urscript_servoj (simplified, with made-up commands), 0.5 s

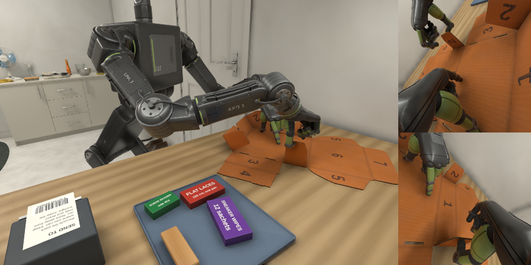R joints 55 22 -44 72 67 -63 -38, 613 -82 67, 18 5 -98, 44 89 13, 25, tips 17 19 106, 16 75 108, 6 44 74, -10 40 66, -21 39 60. L joints 30 18 -30 99 39 -76 -17, 509 79 10, 8 3 -100, -64 77 -3, 78, tips 15 17 119, 16 -106 123, 6 -44 74, -10 -40 66, -22 -39 60. Torso joints 373. Base. Camera 610 -738 349, -42 83 -38, 90 44 -3
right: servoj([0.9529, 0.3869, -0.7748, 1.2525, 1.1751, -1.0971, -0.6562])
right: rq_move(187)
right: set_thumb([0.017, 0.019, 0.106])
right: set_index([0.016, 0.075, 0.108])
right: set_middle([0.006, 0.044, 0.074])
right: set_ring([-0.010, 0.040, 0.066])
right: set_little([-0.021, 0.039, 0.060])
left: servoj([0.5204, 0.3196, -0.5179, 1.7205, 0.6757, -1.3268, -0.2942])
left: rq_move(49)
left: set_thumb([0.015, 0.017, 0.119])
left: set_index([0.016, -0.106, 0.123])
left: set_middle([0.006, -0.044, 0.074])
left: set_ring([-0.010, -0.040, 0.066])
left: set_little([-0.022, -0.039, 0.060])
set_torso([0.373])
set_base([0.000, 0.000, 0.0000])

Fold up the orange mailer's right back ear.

right: servoj([0.9154, 0.2732, -0.8343, 1.2080, 0.9672, -0.9837, -0.4448])
right: rq_move(189)
right: set_thumb([0.018, 0.019, 0.106])
right: set_index([0.016, 0.075, 0.107])
right: set_middle([0.006, 0.044, 0.075])
right: set_ring([-0.010, 0.040, 0.067])
right: set_little([-0.021, 0.039, 0.059])
left: servoj([0.5069, 0.3193, -0.5322, 1.6864, 0.6657, -1.3245, -0.3038])
left: rq_move(90)
left: set_thumb([0.018, 0.016, 0.120])
left: set_index([0.018, -0.092, 0.127])
left: set_little([-0.021, -0.039, 0.059])
set_base([0.000, 0.000, -0.0003])
